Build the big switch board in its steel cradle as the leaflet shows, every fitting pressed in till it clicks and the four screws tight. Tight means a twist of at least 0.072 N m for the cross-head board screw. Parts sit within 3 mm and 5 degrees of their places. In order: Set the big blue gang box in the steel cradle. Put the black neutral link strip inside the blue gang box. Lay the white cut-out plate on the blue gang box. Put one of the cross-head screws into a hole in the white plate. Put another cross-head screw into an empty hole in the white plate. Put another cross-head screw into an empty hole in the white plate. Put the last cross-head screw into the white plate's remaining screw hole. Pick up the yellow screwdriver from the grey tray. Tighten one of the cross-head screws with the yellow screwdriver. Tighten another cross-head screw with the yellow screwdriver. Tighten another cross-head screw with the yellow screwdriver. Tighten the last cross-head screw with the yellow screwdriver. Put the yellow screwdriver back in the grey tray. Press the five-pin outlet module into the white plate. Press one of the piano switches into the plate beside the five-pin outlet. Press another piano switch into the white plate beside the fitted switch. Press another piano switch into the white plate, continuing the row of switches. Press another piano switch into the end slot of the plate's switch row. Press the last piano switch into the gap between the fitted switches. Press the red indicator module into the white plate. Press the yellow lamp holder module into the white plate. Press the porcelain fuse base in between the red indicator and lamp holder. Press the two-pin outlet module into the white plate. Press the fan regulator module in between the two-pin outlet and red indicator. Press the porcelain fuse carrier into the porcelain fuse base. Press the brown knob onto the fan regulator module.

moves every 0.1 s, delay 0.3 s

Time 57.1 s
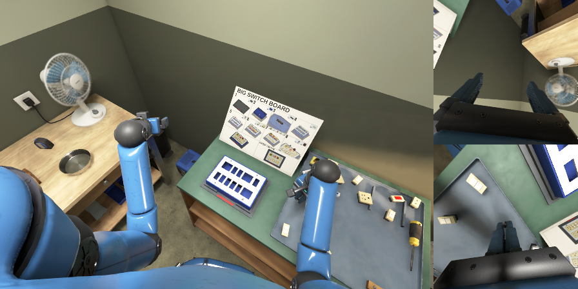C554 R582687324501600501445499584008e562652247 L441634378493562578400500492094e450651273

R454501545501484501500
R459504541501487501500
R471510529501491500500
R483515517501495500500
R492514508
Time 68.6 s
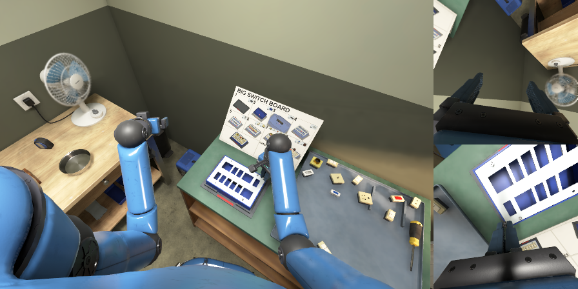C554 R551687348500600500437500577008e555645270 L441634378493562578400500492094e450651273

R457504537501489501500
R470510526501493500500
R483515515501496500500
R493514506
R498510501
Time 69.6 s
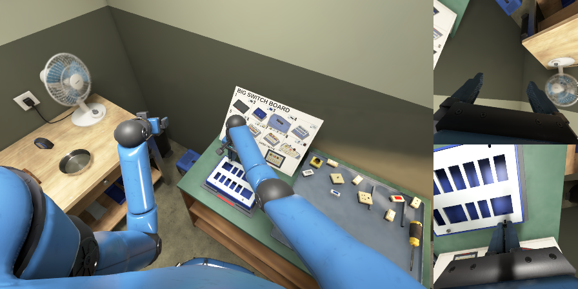C554 R521694375500600500417500556008e540622299 L441634378493562578400500492094e450651273

hold
hold
R500501499
R500502500
R500503500
R500504500
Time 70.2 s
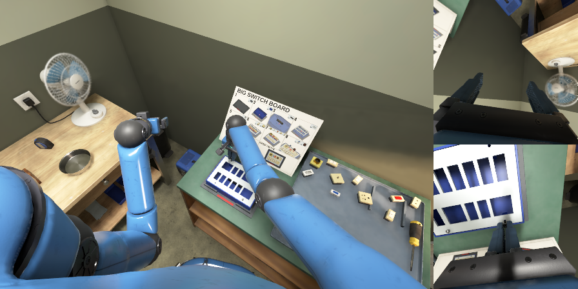C554 R521694375500600500417500556008e540622299 L441634378493562578400500492094e450651273

R501506500
R501506500
R500503500
hold
hold
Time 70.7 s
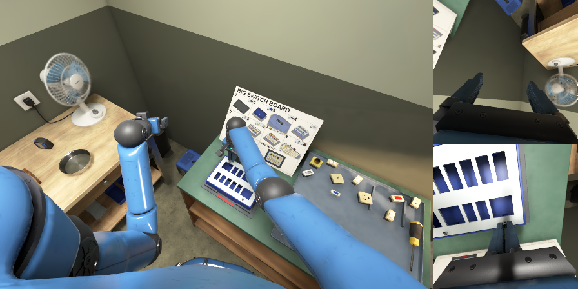C554 R521697375500600500417500556008e540621299 L441634378493562578400500492094e450651273

hold
R500504500
R500508499
R500506500
hold
hold
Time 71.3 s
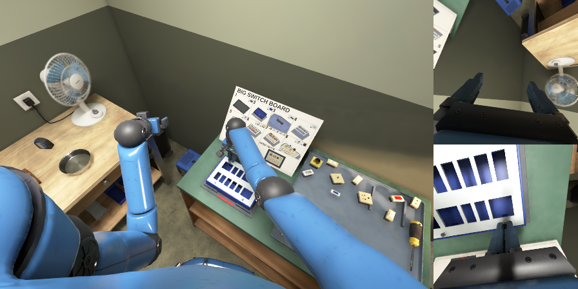C554 R521698375500600500417500556008e540621300 L441634378493562578400500492094e450651273

hold
R500502500
R500500500500500500512
hold
hold
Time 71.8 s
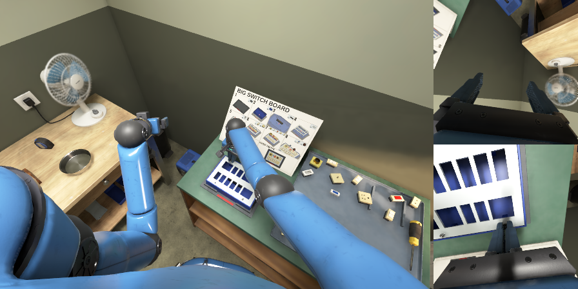C553 R521699376500600500417500556008e540620301 L441634378493562578400500492094e450651274

hold
hold
R500499500
hold
hold
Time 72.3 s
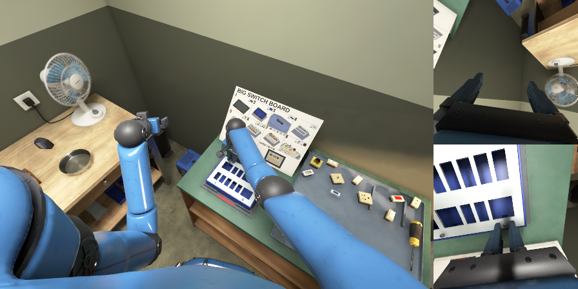C553 R521699375500600500417500556020e540620300 L441634378493562578400500492094e450651273

R501488499500500500504
R504478496
R516479486500504500500
R528485475500507500500
R536490468500509500500
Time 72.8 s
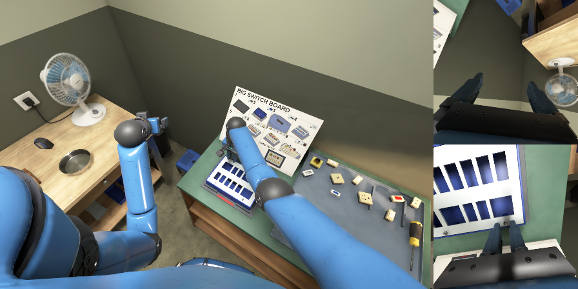C554 R521695375500600500417500556020e540622299 L442634378493562578400500492094e450651273

R543495461499512500500
R548499457499515500500
R550501456499516500500
R550501455499517500500
R550501455499518500500
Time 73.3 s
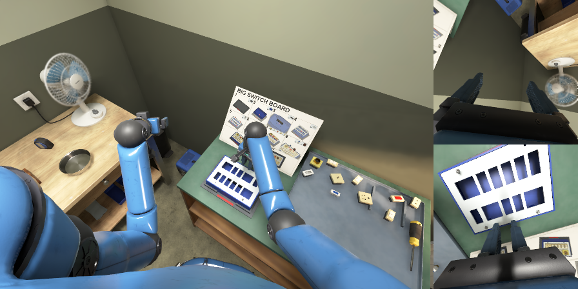C554 R539688359500600500428500569024e549638282 L441634378493562578400500492094e450651273

R550501455499519499500
R550501455499520499500
R550501455500520499500
R550500455499520500500
R550500455499520500500
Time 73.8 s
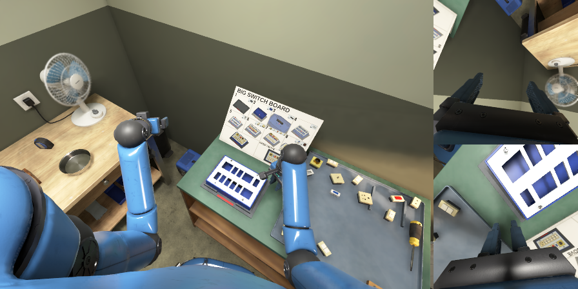C554 R566689335500600500455499589024e559649259 L441634378493562578400500492094e450651273

R550501455500521499500
R550501455500521499500
R549500454499520499500
R548500453499520499500
R546501451499520499500
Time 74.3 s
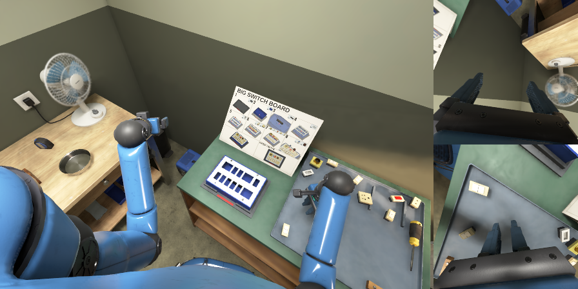C554 R593689310499600501492499600024e561653241 L441634378493562578400500492094e450651273

R544501449499519499500
R541500447499518499500
R539500445499517499500
R537500444499516499500
R534502444499515500500
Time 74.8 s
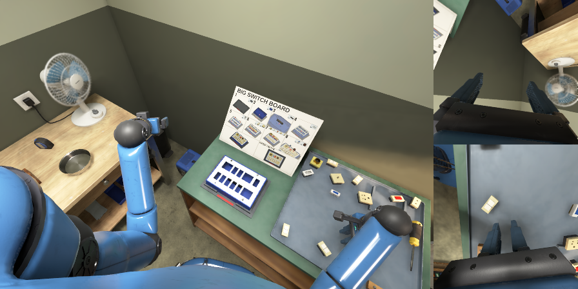C554 R619689284500600501528499596024e560653234 L441634378493562578400500492094e450651273

R531507447499512500500
R525512457499509500500
R515519474499506500500
R506521488
R501516496
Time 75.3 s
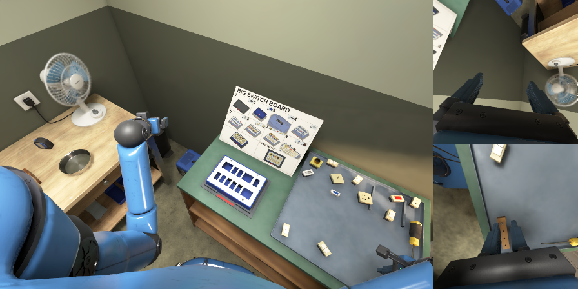C554 R637691255500600501553499585024e562653234 L441634378493562578400500492094e450651273

R500509499
R500504500
R501502500
hold
hold
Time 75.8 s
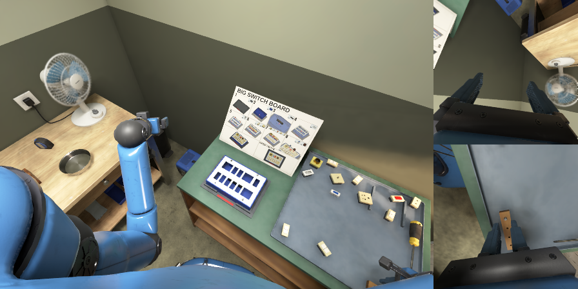C554 R639699250500600501556500583024e563653233 L442634378493562578400500492094e450651273

hold
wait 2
R500506499
R500513499499501500500
R499516500
R500516500
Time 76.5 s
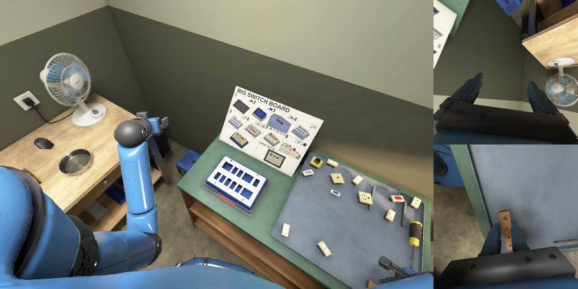C554 R640699250500600501556500583024e563653233 L442634378493562578400500492094e450651273

R500512500
R500507500
hold
hold
R500500500500500500476
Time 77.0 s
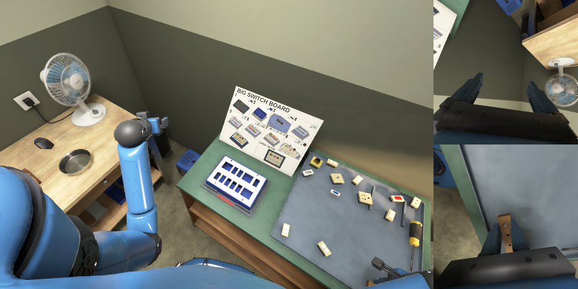C554 R640707250500600500556501583024e562653233 L441634378493562578400500492094e450651273

hold
hold
hold
hold
hold
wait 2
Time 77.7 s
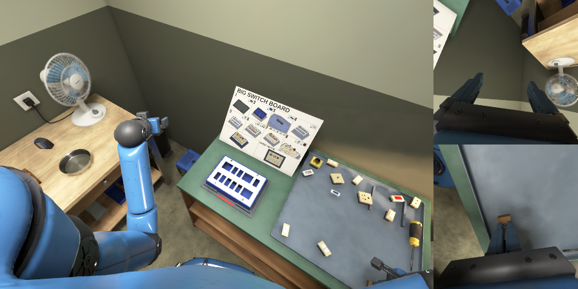C554 R640708250500600500556501583008e562653233 L441634378493562578400500492094e450651273

R500487500
R499473501500499499500
R494459508501496498500
R487451518501493498500
R475465533501489498500
R464485547501486500500
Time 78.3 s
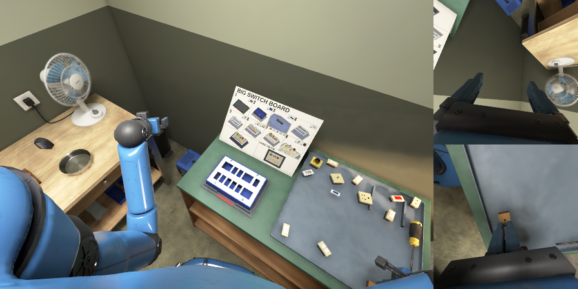C554 R639699250501600500555500583008e561653233 L441634378493562578400500492094e450651273

R459496553500483501500
R458499554500481501500
R456500553501480501500
R454501550501478501500
R451501547501477501500
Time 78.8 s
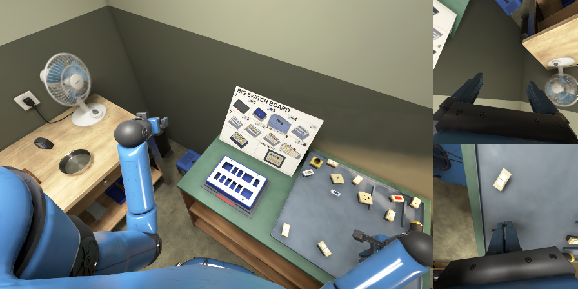C554 R623686273503600501532498595008e557653232 L442634378493562578400500492094e451651273

R448501545501477501500
R445501542501477501500
R443501538501476501500
R441500534501476501500
R439500532500476501500
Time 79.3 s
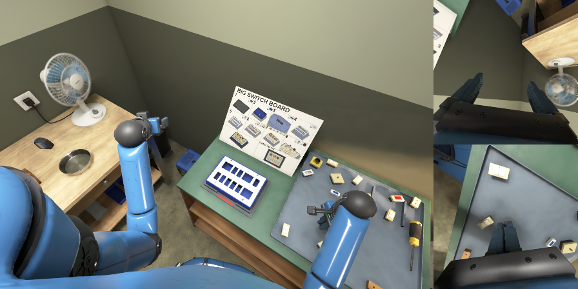C553 R596687299503600502491498600008e557653232 L441634378493562578400500492094e450651273

R439501530500475501500
R438500529500476501500
R438500529499477501500
R438500530498477501500
R437500530498477501500
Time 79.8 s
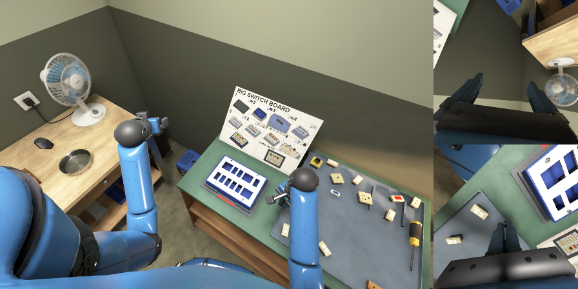C554 R563687317502600503448498585008e558653238 L441634378493562578400500492094e450651273

R438500529498479501500
R438500529499480501500
R438501528500481501500
R440502527500484501500
R446504525500486501500
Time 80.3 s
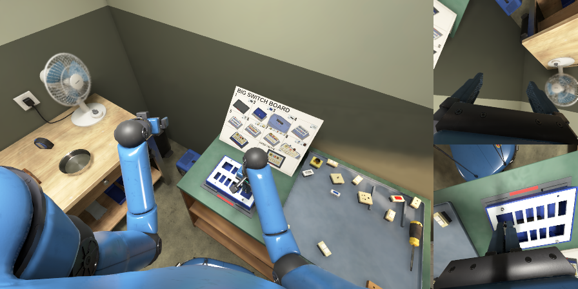C554 R530687333501600500418501557008e551649257 L441634378493562578400500492094e450651273

R461510519501490500500
R476515511501494500500
R489514505
R497510501
R500506500
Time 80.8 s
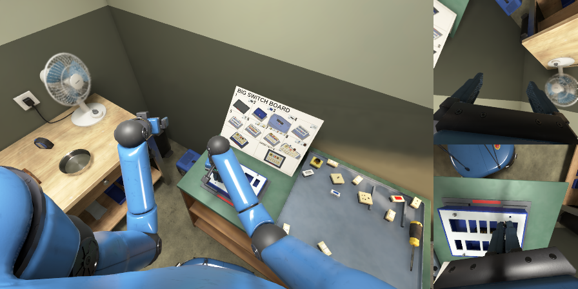C554 R503690346501600500406501534008e538641274 L442634378493562578400500492094e451651273

R500503500
R500501500
hold
hold
hold
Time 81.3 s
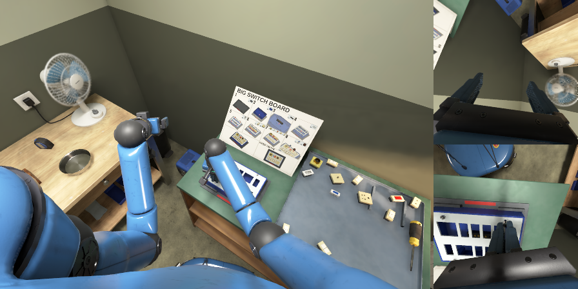C553 R501694347500600500406500533008e536640275 L441634378493562578400500492094e450651273

hold
R500502500
R500503500
R500504501
R500505500
R500505500
R500505500
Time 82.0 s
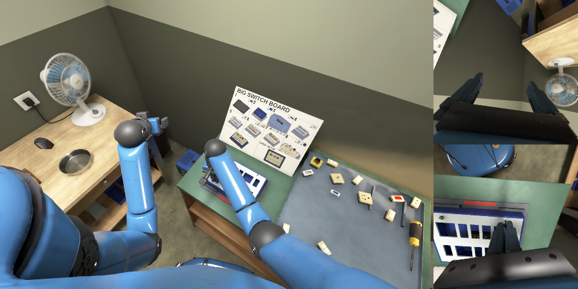C554 R501695347500600500406500533008e536640275 L441634378493562578400500492094e450651273

R500503500
hold
hold
R500505500
R500508499
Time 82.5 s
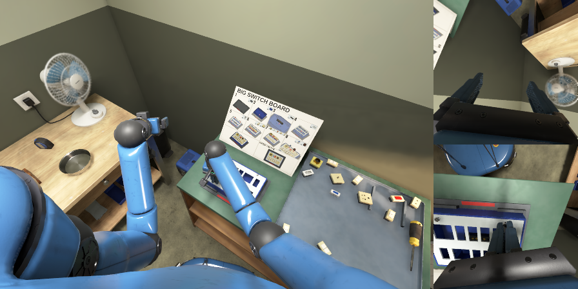C554 R501697347500600500406500533008e536640275 L441634378493562578400500492094e450651273

R500505500
R500504500
hold
hold
R500502500
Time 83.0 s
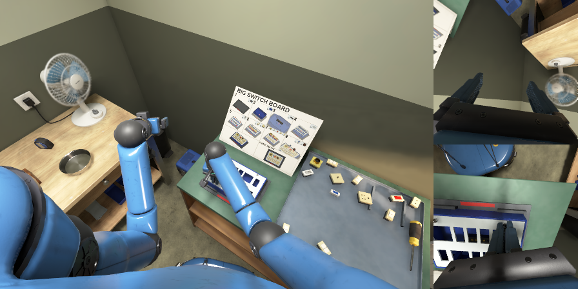C553 R501699347500600500406500533008e536639276 L441634378493562578400500492094e450651274

R500500500500500500512
hold
hold
hold
hold
hold
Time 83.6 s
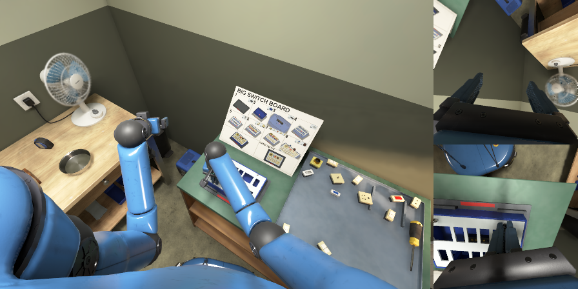C554 R501699347500600500406500533009e536640275 L441634378493562578400500492094e450651273

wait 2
R501488499
R506477497500500500503
R525477491500501500500
R546482484
R558489480500502500500
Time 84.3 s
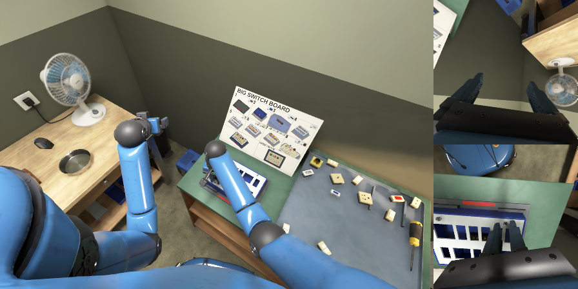C554 R502695347500600500406500533020e536640275 L442634378493562578400500492094e450651273

R562497478500502500500
R563501477500502499500
R562501478500502499500
R562501478500503499500
R562501478500503499500
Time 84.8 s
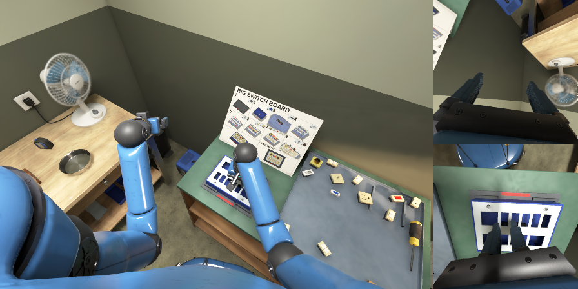C553 R529688337500600501407499536023e548647263 L441634378493562578400500492094e450651273

R563500478500503499500
R563500478500503499500
R563501477500503499500
R562501478500503499500
R562500479501503499500
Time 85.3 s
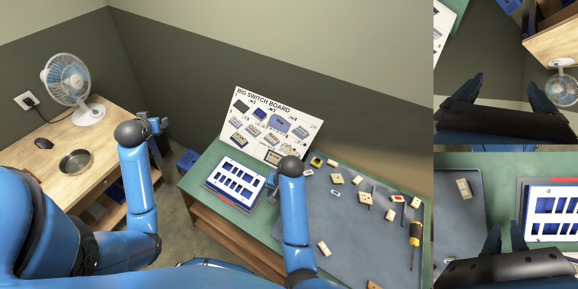C554 R563688325500600502409499541023e558652249 L441634378493562578400500492094e450651273

R563501478500503498500
R563501478500503498500
R563500478
R563500478500503499500
R563500478500503499500
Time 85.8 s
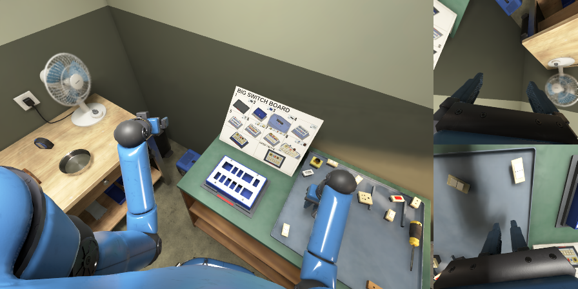C554 R597689313501600503411500545023e562652243 L442634378493562578400500492094e450651273

R563501478500503499500
R563500478500503498500
R563500478501503498500
R563500478501503499500
R563500478500502499500
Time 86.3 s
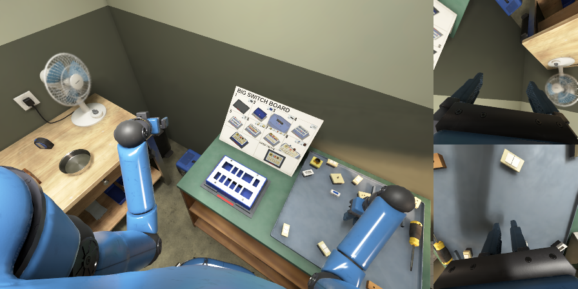C554 R631689301501600504413499550023e572651246 L441634378493562578400500492094e450651273

R563500478500502499500
R563500478500502499500
R562500478500502499500
R558504480500502499500
R550509482500502499500
